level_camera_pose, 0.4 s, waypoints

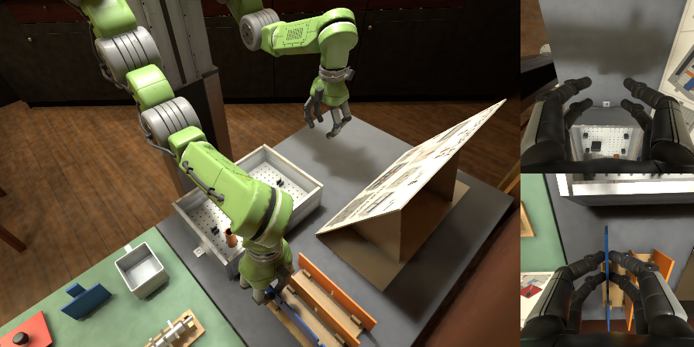R -18 590 238, 0 100 0, 75 0 67, 1, tips 18 -9 147, 18 9 147, -18 9 147, -18 -9 147. L 149 524 652, 0 100 0, 66 0 -75, 45, tips 18 31 146, 18 -30 146, -18 -30 146, -18 30 146. Base. Camera 660, -4 73 68, 100 6 0
R496647310500600500575500567001t500500500i500500500m500500500r500500500 L537631413500600500566500425045t500500500i500500500m500500500r500500500 B500500500

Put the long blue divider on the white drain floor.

R490629317500600500562500579000t500529482i500461472m500460471r500538472 Lt500500501
